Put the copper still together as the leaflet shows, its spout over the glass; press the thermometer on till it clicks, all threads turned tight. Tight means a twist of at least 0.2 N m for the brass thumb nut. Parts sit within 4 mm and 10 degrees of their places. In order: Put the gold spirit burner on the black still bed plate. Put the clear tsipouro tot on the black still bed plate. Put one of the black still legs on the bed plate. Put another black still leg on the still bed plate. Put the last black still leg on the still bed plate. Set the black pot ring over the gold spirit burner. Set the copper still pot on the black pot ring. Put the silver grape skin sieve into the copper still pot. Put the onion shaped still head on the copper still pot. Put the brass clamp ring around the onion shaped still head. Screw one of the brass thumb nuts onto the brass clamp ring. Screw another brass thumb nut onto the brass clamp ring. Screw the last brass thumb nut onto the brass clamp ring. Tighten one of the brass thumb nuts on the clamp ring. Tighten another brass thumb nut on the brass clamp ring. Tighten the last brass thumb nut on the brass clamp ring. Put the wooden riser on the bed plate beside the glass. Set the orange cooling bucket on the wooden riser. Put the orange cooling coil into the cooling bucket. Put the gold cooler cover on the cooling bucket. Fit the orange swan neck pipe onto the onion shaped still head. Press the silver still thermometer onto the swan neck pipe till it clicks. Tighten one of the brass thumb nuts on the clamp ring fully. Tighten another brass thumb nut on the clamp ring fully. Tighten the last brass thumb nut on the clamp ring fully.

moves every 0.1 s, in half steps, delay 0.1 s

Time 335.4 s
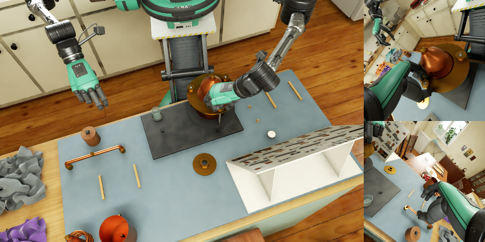C558 R427667374506599486545485412036t515521624i524573625m506572625r490540566l479539559e365638470 L522684374500600500595500470029t518475624i524431625m506432625r490457556l478458551e584639436

L500500500500468500500t497500500r500502506l501502505
L502500500500450500500r500501504l500500503e539490527
L502498502500444500500m501499500r500500504l500500503
L500498502500436500500r500500503l500500502
L500500500500416500500e543472541
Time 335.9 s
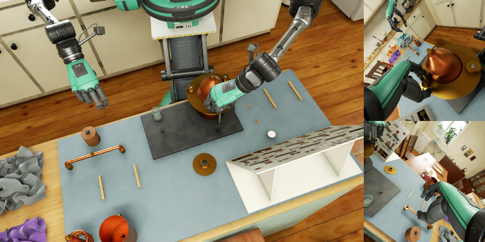C558 R427667374507599486545485412036t515521624i524573625m506572625r490540566l479539559e365638470 L522684374500600500600500507030t515475624i524431625m506431625r490459563l478460557e591637441

L500500500500404500500r500500502e539450543
L500500502500408502500r500500501l501500501
L500498502500416502500r500500501
L500500500500438502500e498462510
Ll500501501
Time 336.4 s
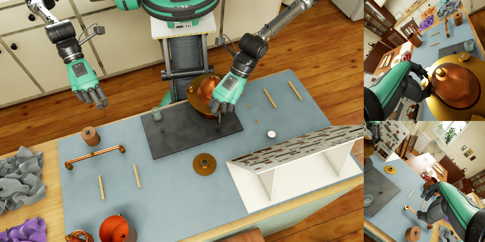C558 R427667374506599486545485412036t515521624i524573625m506572625r490540566l479539559e365638470 L522684374500600500564500577030t515475624i524431625m507430625r490460566l479460559e599627450

L498500498500494500500
L500500500t500501500i500501500
Lt500497500i500505500m500505500
hold
L500498500i500505500m500505500
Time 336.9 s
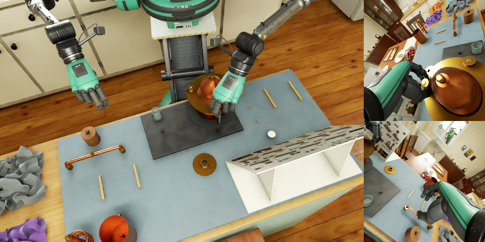C558 R427667374506599486545485412036t515521624i524573625m506572625r490540566l479539559e365638470 L522684374499600499559501581026t515474624i524434625m507433625r490460566l478461560e599624451

Lt500497501i500505500
Li500501500m499500500
Lt500501500i499502500m500501500
Lt500490497i499506498m500506498r500500499l500500499
Lt502480493i498512496m500511496r500500497l501500497
Lt502473490i498515494m499514494
Lr500500497l501499497
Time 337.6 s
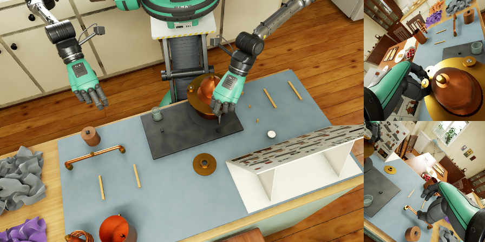C558 R427667374506599486545485412036t515521624i524573625m506572625r490540566l479539559e365638470 L522684374500600500559501581018t515471624i524438625m507437625r490460564l479461558e599624450

L500498502500520500500t502478493i498513496m499511496r500500497l501499497
L500498502500554500500t502482495i498511497m500509497
Re502500500 L500498502500578500500t502480493i497512496m500510496r500500497l500500498e498564482
L500498500500592500500t500482494i497511496m500509496r500500497l500500498
L500500502500600500500t497479492i497513495m500510495l500500498
